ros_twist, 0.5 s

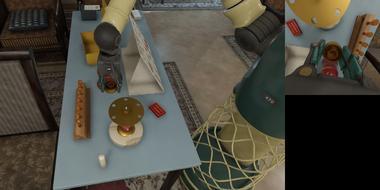R 640 -407 176, 0 -1 -100, 87 -50 1, 53. Base. Camera 850 91 747, -40 -52 -76, -84 53 7

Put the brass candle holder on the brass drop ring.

twist: {linear: {x: -0.023, y: 0.065, z: 0.080}, angular: {x: -0.01, y: 0.01, z: 1.40}}
gripper: {position: 0.043}
cmd_vel: {linear: {x: 0.000, y: 0.000}, angular: {z: 0.000}}
